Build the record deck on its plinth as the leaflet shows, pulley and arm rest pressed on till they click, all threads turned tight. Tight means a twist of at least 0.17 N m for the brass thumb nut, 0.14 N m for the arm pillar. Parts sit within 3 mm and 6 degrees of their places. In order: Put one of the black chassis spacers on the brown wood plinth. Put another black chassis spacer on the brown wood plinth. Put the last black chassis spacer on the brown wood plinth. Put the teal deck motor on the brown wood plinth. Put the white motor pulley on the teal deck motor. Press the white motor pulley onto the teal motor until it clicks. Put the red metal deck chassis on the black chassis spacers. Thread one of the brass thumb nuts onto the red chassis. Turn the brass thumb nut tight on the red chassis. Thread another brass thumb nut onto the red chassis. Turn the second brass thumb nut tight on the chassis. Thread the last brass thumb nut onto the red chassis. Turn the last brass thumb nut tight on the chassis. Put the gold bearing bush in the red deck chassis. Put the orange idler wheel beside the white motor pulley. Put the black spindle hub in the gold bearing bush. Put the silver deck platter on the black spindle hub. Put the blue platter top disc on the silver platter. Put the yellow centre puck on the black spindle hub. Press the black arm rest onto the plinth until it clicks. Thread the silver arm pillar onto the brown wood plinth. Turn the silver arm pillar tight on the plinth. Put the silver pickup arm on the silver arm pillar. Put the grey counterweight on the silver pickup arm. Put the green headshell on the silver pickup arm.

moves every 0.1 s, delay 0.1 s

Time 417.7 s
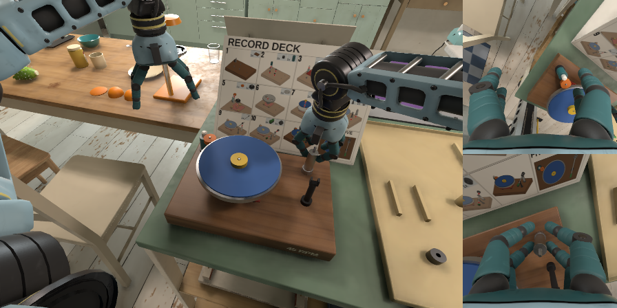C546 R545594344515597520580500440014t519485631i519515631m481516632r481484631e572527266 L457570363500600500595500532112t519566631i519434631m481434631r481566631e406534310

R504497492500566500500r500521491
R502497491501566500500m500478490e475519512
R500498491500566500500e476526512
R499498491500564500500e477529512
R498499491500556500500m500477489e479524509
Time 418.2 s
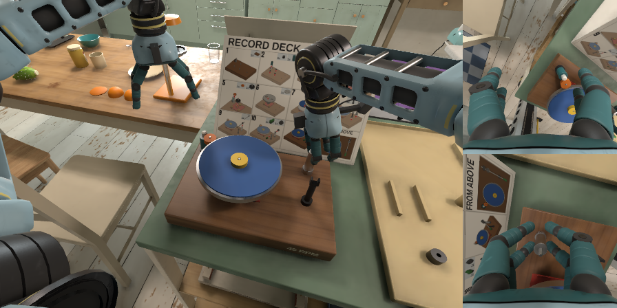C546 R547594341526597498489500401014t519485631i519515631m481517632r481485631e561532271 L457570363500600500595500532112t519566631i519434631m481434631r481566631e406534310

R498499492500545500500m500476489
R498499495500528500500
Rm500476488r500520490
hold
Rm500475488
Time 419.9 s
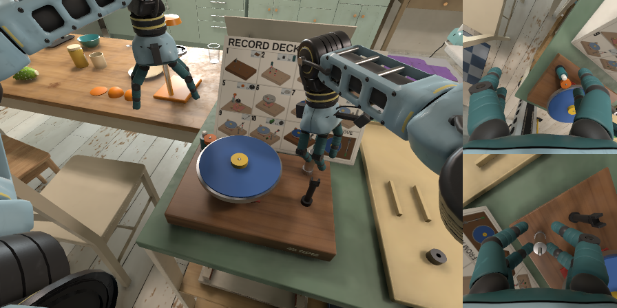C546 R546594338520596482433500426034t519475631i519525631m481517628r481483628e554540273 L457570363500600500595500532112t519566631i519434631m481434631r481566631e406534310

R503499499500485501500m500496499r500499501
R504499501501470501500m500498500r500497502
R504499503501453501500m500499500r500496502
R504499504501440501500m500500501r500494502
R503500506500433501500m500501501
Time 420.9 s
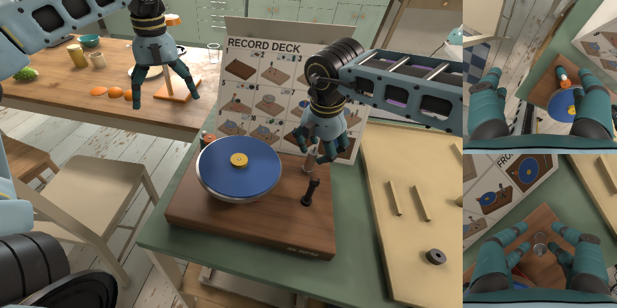C546 R546594344517597516569499428034t519475631i519525631m481521630r481476631e571531268 L457570363500600500595500532112t519566631i519434631m481434631r481566631e406534310

R492516502499431501500e521515496
R492518500499431501500e517519499
R492518498499431501500e514523500
R492518497499433501500e508524502
R494515496500441500500e504522503
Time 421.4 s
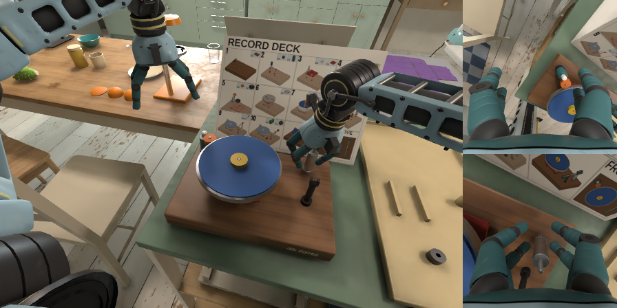C546 R541602345494598520596500528034t519475631i519525631m481524631r481476631e580537266 L457570363500600500595500532112t519566631i519434631m481434631r481566631e406534310

R496512495500452500500
R497507496500471500500
R499503497500487500500
hold
hold
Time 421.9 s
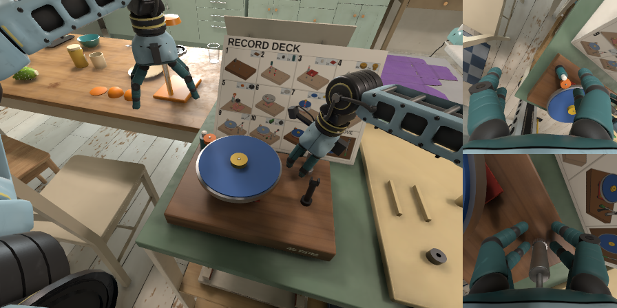C546 R539606344485598514567500574034t519475631i519525631m481524631r481476631e581544267 L457570363500600500595500532112t519566631i519434631m481434631r481566631e405534309

hold
Rt500505500i500495500m500495500r500504500
hold
Rt500505500i500495500m500495500r500504500
Rt500505500i500495500m500495500r500504500
Rt500505500i500495500m500495500r500504500
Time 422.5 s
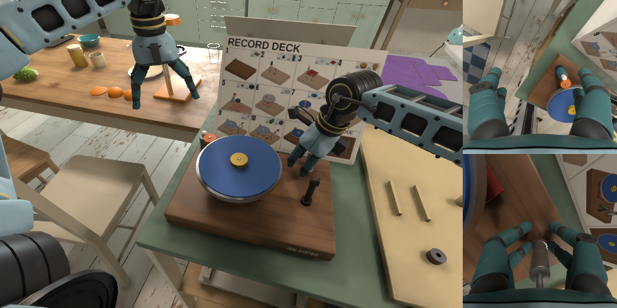C546 R539606344485598514567500574024t519480631i519520631m481520631r481480631e581544267 L457570363500600500595500532112t519566631i519434631m481434631r481566631e406534310

Rm500499500r500504500
Rt500502499i500496499m500495498r500504499
Rt500505498i500491497m500489496r500510497
R501500499500507500500t499500500i500499500m500497500r500504500
R503500500500520500500t500499501i500502501m500497500
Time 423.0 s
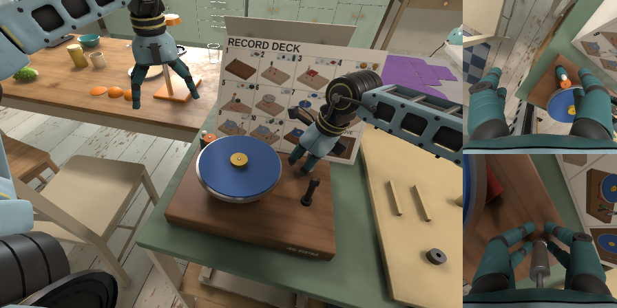C546 R539606344485598514567500574009t519487630i519512630m481518631r481482631e581544267 L457570363500600500595500532112t519566631i519434631m481434631r481566631e406534310

R505500501500535500500m500496500r500504500
R506499502500549500500r500505499
R508499501500558500500m500495499r500506499
R508499500501562500500m500494499
R509499498501564500500m500494498r500507498
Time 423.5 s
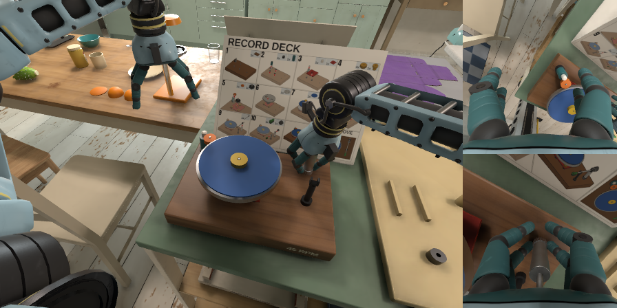C546 R542606345497598520599500517015t519485631i519515631m481518632r481482632e580540267 L457570363500600500595500532112t519566631i519434631m481434631r481566631e406534310

R508499497501564500500m500493498e482489505
R508500495500564500500r500508498e479492506
R507500494500563499500m500492498
R506500492500563499500m500492497r500509497
R505499492500563499500m500491497
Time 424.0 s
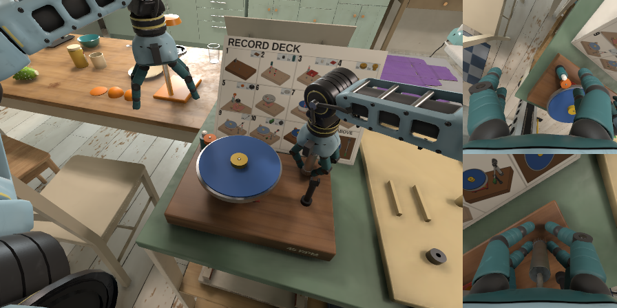C546 R546606344515598514567500426015t519485631i519516631m481518632r481482632e573536269 L457570363500600500595500532112t519566631i519434631m481434631r481566631e406534310

R503499491500563500500
R501499490500563500500r500510497
R500499490500563500500m500490496
R498499490500564499500m500489496r500510496
R496499491500564499500r500511496
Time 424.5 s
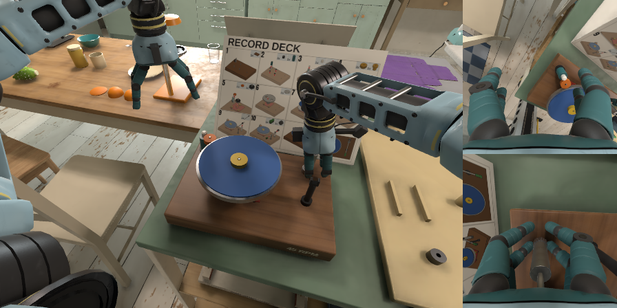C546 R547606340520598496483500401015t519485631i519516631m481518632r481482632e565539272 L457570363500600500595500532112t519566631i519434631m481434631r481566631e406534310

R495499492500563500500m500488495
R494499493500563500500r500511496
R493499494500563500500m500487495
R492499496500563500500r500512496
R492499497500563500500m500486495
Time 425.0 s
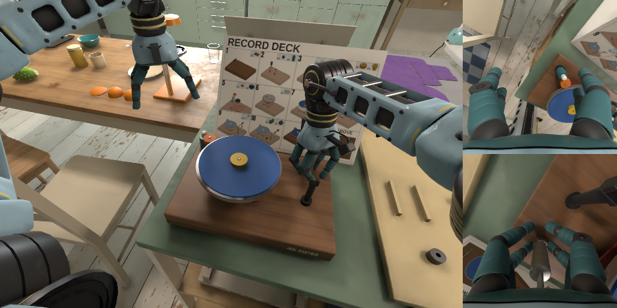C546 R544606337506598480404500471015t519485631i519516631m481518632r481483632e559544273 L457570363500600500595500532112t519566631i519434631m481434631r481566631e406534310

R492499499500563500500r500513495
R492499501501563500500m500486495e513493497
R494499502501558501500m500485495e516490496
R495499502501550501500r500514495
R497499501500536501500m500485494r500515494
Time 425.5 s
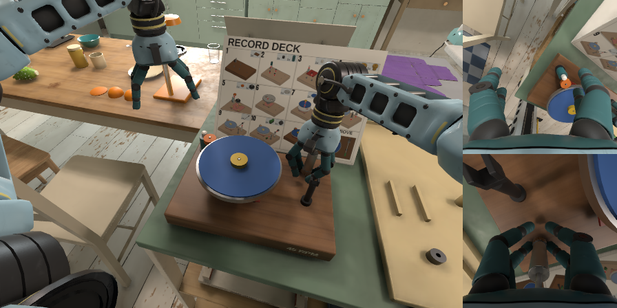C546 R540606337489598483417501555015t519485631i519516631m481517631r481482632e564542273 L457570363500600500595500532112t519566631i519434631m481434631r481566631e406534310

hold
R500499499500507501500r500516494
hold
Rm500484494r500517494
hold
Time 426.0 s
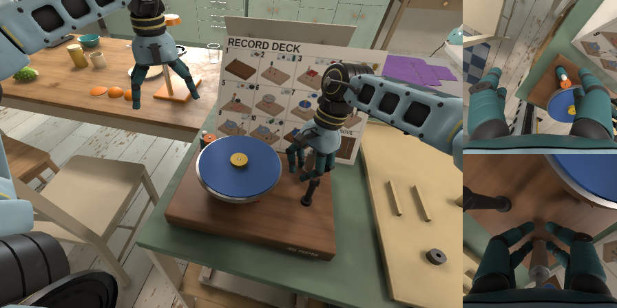C546 R539606338483598487439500579015t519485631i519516631m481517631r481482632e567540272 L457570363500600500595500532112t519566631i519434631m481434631r481566631e406534310

Rt500490500i500509500m500494495r500508495
Rm500495495r500506495
Rm500497496r500505496
Rm500497497r500504497
Rm500499498r500503497
Rm500500499r500503498
R501498497501492500500m500501500r500502499
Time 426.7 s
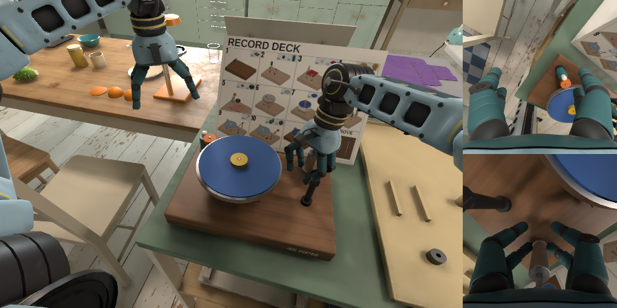C546 R539606338483598487439500579033t519475631i519524631m481519628r481481629e567540272 L457570363500600500595500532112t519566631i519434631m481434631r481566631e406534310

R502498496501478500500m500502501r500501500
R504497495501462499500r500499501
R506497495500447499500m500504502r500498501
R508498495500438499500m500504502r500498501
R509499496500433500500m500504502r500498501
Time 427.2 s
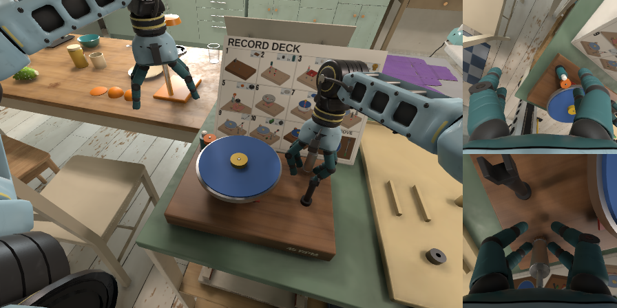C546 R541605337492598481408500539034t519475631i519525631m481522630r481479630e564542273 L457570363500600500595500532112t519566631i519434631m481434631r481566631e406534310

R509499497500432500500r500497501
R509499499500432499500r500497501
R508499501500432499500
R507499503500432499500
R506500504500432500500
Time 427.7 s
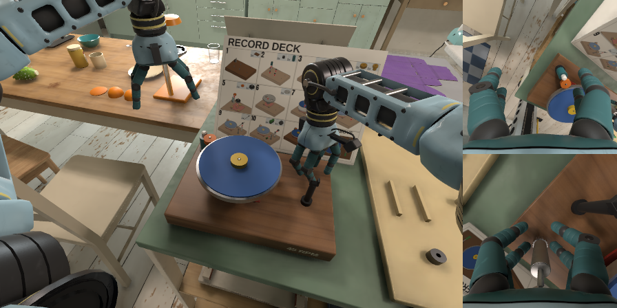C546 R545605338513598484422500437034t519475631i519525631m481524631r481476631e560543273 L457570363500600500595500532112t519566631i519434631m481434631r481566631e406534310

R505500505500433500500e511488496
R503499506500433500500e513488495
R501499507500433500500e515490494
R499499507501432500500r500499500
R497499506501432500500
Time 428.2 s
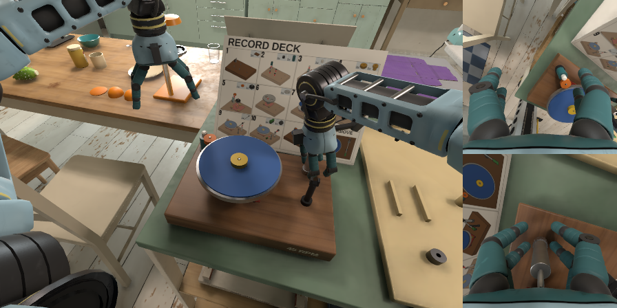C546 R547605342520598503518499402034t519475631i519525631m481525631r481476631e566537271 L457570363500600500595500532112t519566631i519434631m481434631r481566631e406534310

R496499506500432500500
R494499504500433500500
R493500503500433501500
R492499501500433501500
R492500500500432501500
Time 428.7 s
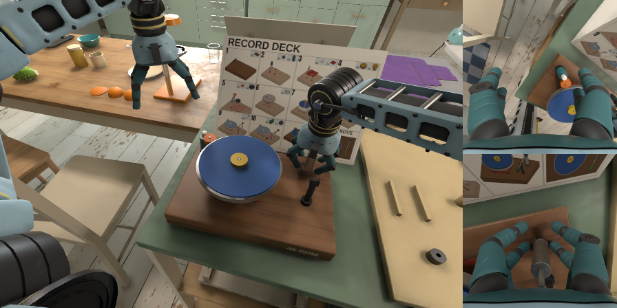C546 R544605345509598519591499459034t519475631i519525631m481525631r481475631e576537268 L457570363500600500595500532112t519566631i519434631m481434631r481566631e406534310

R492499498500432501500
R493500496500432501500
R494501495501433500500e503514502
R494502494501438500500
R495502494501446501500
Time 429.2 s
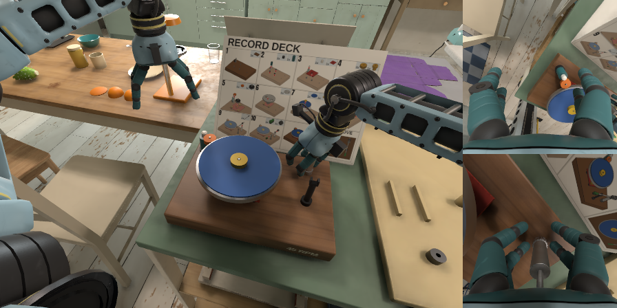C546 R540606344486598515573500568034t519475631i519525631m481525631r481475631e581543267 L457570363500600500595500532112t519566631i519434631m481434631r481566631e405534310

R497502494500462501500
R499500496500479500500
hold
hold
hold
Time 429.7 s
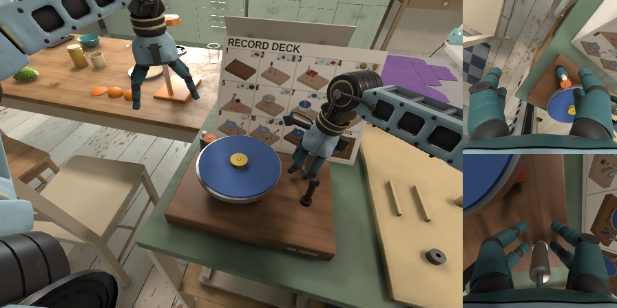C546 R538606342481598508537500593034t519475631i519525631m481525631r481475631e580546268 L457570363500600500595500532112t519566631i519434631m481434631r481566631e405534309

Rt500505500i500495500m500494500r500504500
hold
Rt500505500i500495500r500504500
Rt500505500i500495500m500495500r500504500
Rt500505500i500495500m500499500r500504500
Rr500504500
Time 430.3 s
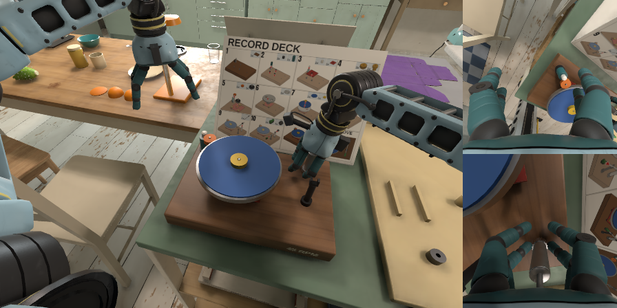C546 R538606342481598508537500593024t519480631i519520631m481520631r481479631e580546268 L457570363500600500595500532112t519566631i519434631m481434631r481566631e405534309

Rt500502499i500496499m500494498r500504499
Rt500505497i500491496m500487495r500510496
R501500499500503501500t500508496i500487494m500482493r500514494
R502500500500515500500t500506498i500490496m500484494r500514495
R503499501500529500500t500505498i500492496m500482493r500516494
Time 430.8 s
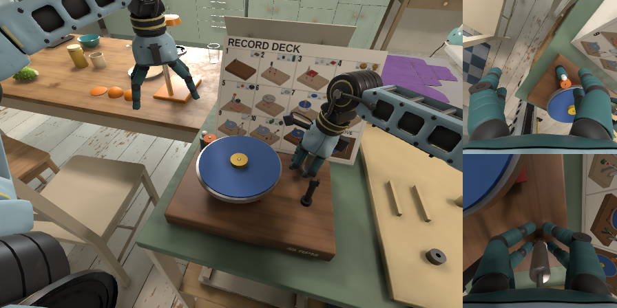C546 R538606342481598508538500592005t519488629i519509628m481518631r481481631e580546268 L457570363500600500595500532112t519566631i519434631m481434631r481566631e406534309

R505499503500546500500t500502499i500496498
R506499503500558500500t500501500i500499499m500484494r500514495
R508499502500566500500t500495502i500507503m500493498r500505499
R509499501501568500500t500494502i500509503m500495498r500503499e491484502
R509499499501568500500t500496502i500506503m500493498r500505499e486482503
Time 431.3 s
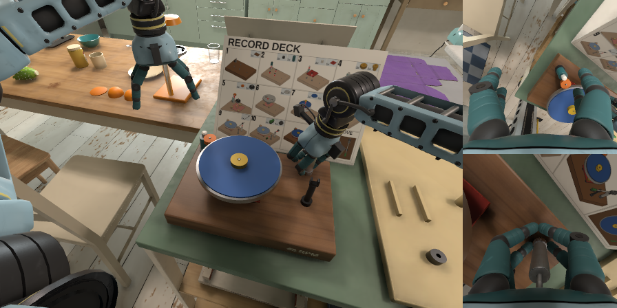C546 R541606345491598518589500545000t519490628i519506627m481518631r481481631e581542267 L457570363500600500595500532112t519566631i519434631m481434631r481566631e405534309

R509499497500568499500t500502499i500498499m500487495r500511496e481486505
R508499495500568500500t500507497i500489496m500481493r500517494
R507499494500569500500t500507497i500489495m500481492r500518493
R506499492500569499500i500493497m500482493r500517494
R505499491500568499500t500499501i500501500m500486495r500512496
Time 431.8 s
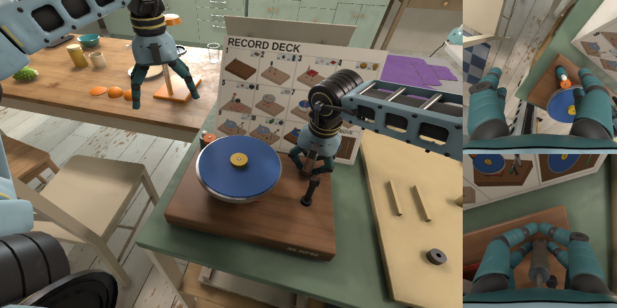C546 R545606344511598517582501443000t519491628i519505626m481518631r481481631e575536268 L457570363500600500595500532112t519566631i519434631m481434631r481566631e405534309

R503499490500568499500t500493503i500509504m500495499r500503499
R501499490500568499500i500509503
R499499490500568500500t500498500i500503501m500490497r500508497
R498499490500568500500t500504498i500495498m500486495r500512496
R496499491500568500500t500506498i500491497m500483494r500515495
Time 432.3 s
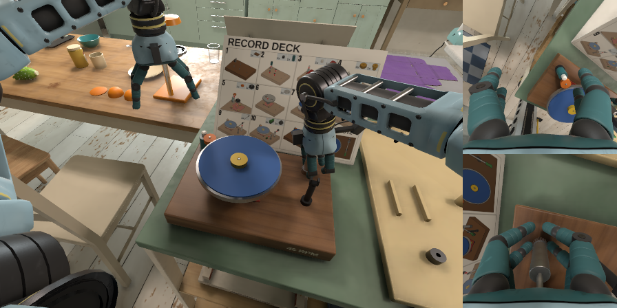C546 R547606340520598498489500401010t519486630i519512629m481519631r481481631e565538272 L457570363500600500595500532112t519566631i519434631m481434631r481566631e406534310

R494499491500569500500t500506498i500490496m500480492r500517494
R493499493500569500500i500494497m500481492r500516494
R492499494500568500500t500494503i500511504m500497500r500503501
R491499496500568500500t500493503m500496500r500504501
R491499498500568500500i500510504
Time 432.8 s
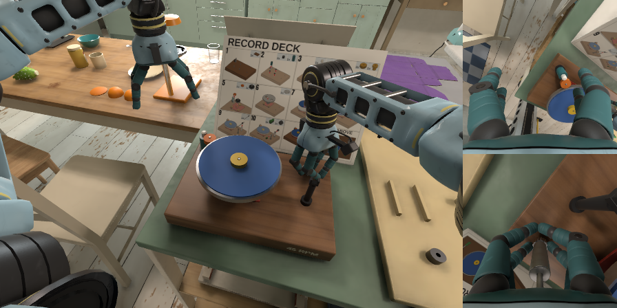C546 R544606337508598481407500462000t519490629i519506627m481518631r481481631e560543273 L457570363500600500595500532112t519566631i519434631m481434631r481566631e406534310

R492500500500568501500m500495499r500506499e508497499
R493500500500566501500m500495499r500507499
R494499501500559501500r500508498
R495500501500547501500m500495498
R497500500500529501500m500494498r500508497
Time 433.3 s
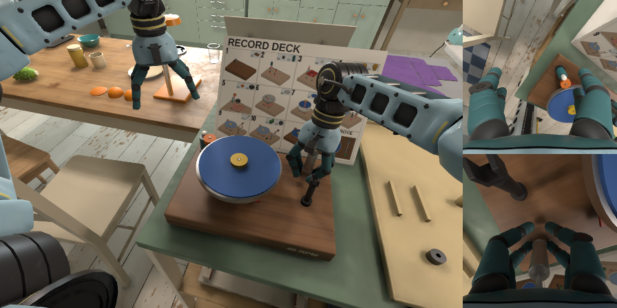C546 R540606338488598484420500561015t519484631i519515631m481518632r481481632e565541272 L457570363500600500595500532112t519566631i519434631m481434631r481566631e405534310

Rr500509497
Rm500493498
Rr500509497
Rm500492497r500510497
Rt500494500i500507500m500498497r500504497
Rt500491500i500510500m500503498r500500497
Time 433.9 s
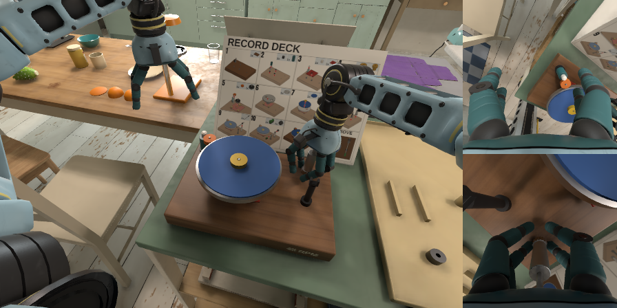C546 R539606338484598488439500579015t519484631i519515631m481518632r481482632e567540271 L457570363500600500595500532112t519566631i519434631m481434631r481566631e405534309

Ri500508500m500504498r500498497
R500499498500500500500m500504499r500498498
Rm500504500r500498499
Rm500503501r500497500
R501499498500497500500r500496501
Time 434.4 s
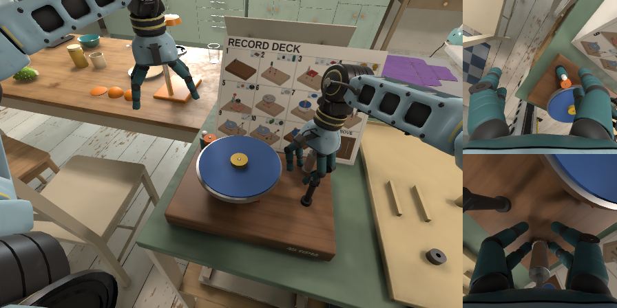C546 R539606338483598487439500579033t519475631i519524631m481522630r481479629e567540271 L457570363500600500595500532112t519566631i519434631m481434631r481566631e406534310

R502498497500485500500r500497502
R503498495500471500500m500501501
R505497494500454500500
R507497494500442500500
R508498495500435500500
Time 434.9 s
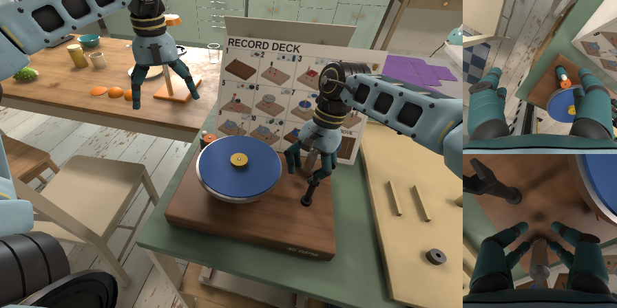C546 R540606337488598483417500556033t519475631i519524631m481525631r481475631e564542272 L457570363500600500595500532112t519566631i519434631m481434631r481566631e406534310

R509499497500433499500
R509499499500432499500
R509499500501432499500
R508499502500432500500
R507499503500432500500
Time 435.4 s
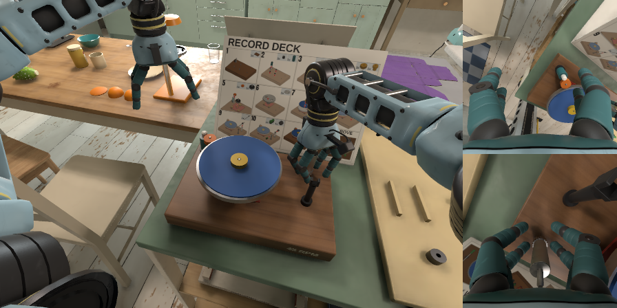C546 R544606337509598481410500456033t519475631i519525631m481525631r481475631e560543273 L457570363500600500595500532112t519566631i519434631m481434631r481566631e406534309

R506500505500432500500
R504500506501432500500
R502499507501433500500e515488494
R500499507500433500500
R498499506500433500500
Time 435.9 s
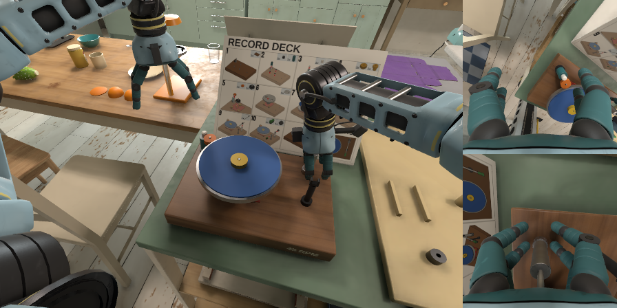C546 R547606341520598499497500400033t519475631i519525631m481525631r481475631e566538271 L457570363500600500595500532112t519566631i519434631m481434631r481566631e406534310

R496499506500432500500
R495499505501432500500
R494499504501432501500
R493499502500433501500
R493500501500433500500
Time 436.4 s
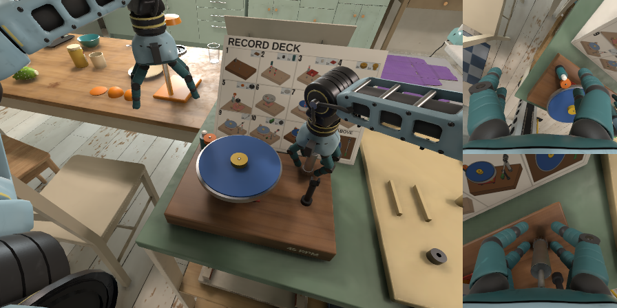C546 R544605344511598518586500450033t519475631i519525631m481525631r481475631e575536268 L457570363500600500595500532112t519566631i519434631m481434631r481566631e406534310

R492500499501433500500
R492500497501432501500
R493500495500432501500e506514500
R494501494500434500500
R495502493500442500500
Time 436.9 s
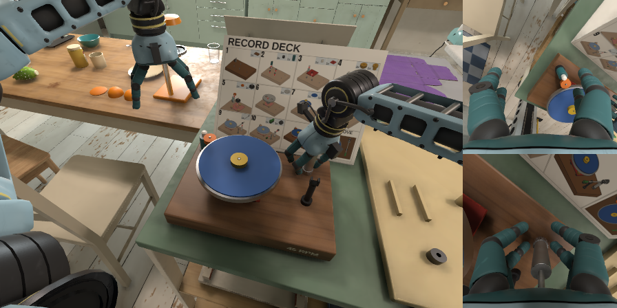C546 R540605345491598519591500542033t519475631i519525631m481525631r481475631e582542267 L457570363500600500595500532112t519566631i519434631m481434631r481566631e406534310

R496502494500453501500
R498502495500471501500
hold
hold
hold
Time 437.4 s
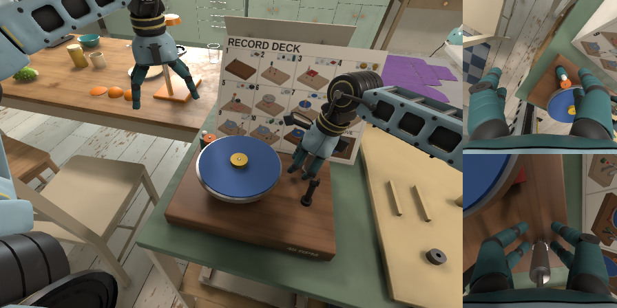C546 R538606342480598508538500593033t519475631i519525631m481525631r481475631e581546268 L457570363500600500595500532112t519566631i519434631m481434631r481566631e406534309

hold
Rt500505500i500495500m500494500r500505500
hold
Rt500505500i500495500r500505500
Rt500505500i500495500m500494500r500505500
Rt500501500i500499500m500498500r500501500
